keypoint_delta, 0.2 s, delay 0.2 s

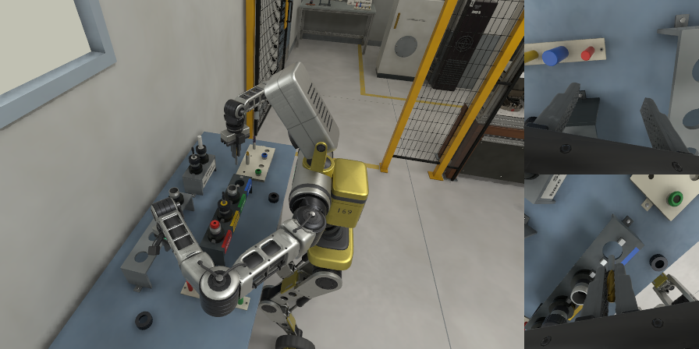R -86 729 959, 0 100 0, 76 0 65, 9. L -251 819 536, 0 100 0, -86 0 51, 74. Base. Camera 980, 2 66 75, 100 -3 0

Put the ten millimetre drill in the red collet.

R482469405509501502490501497 L451546422493499417505500583 B500500500
